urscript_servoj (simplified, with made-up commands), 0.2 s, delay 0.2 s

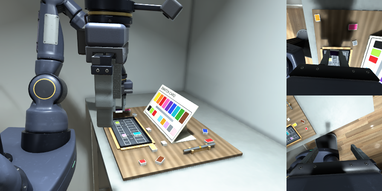R joints -37 -2 -14 97 -19 93 23, 340 -200 288, 0 0 -100, 0 -100 0, 110. L joints 9 0 -9 128 -26 49 105, 296 324 68, 0 1 -100, 96 27 0, 29. Torso joints 429. Base. Camera 385 -518 406, 2 95 -31, 100 -1 4
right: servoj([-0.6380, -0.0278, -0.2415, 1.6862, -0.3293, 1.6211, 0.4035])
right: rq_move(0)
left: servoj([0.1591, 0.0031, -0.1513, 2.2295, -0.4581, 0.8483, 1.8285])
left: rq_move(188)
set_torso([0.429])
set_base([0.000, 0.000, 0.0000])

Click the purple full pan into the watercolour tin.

left: servoj([-0.0054, 0.1823, -0.0276, 2.1402, -0.4587, 0.8613, 2.1909])
left: rq_move(253)
set_base([0.000, 0.000, -0.0002])
